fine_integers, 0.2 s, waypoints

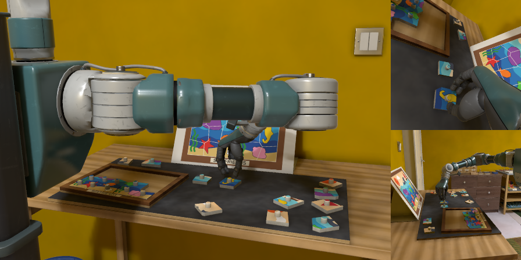R 530 -253 52, 0 -1 -100, 50 87 -1, 25, tips 15 27 124, 24 67 126, 6 67 126, -10 40 66, -22 39 60. Base. Camera -539 -505 432, 92 31 -23, 31 -95 -2
52977,-25252,5191,-8109,-30331,101,2483,1520,2725,12424,2366,6685,12571,607,6730,12557,-1014,3995,6561,-2173,3909,5956,0,0,0

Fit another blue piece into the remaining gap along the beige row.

52828,-25152,4119,-8110,-30329,107,1777,1519,3125,12424,2366,6085,12571,607,6130,12556,-1016,3997,6559,-2115,3910,5890,-13,6,0
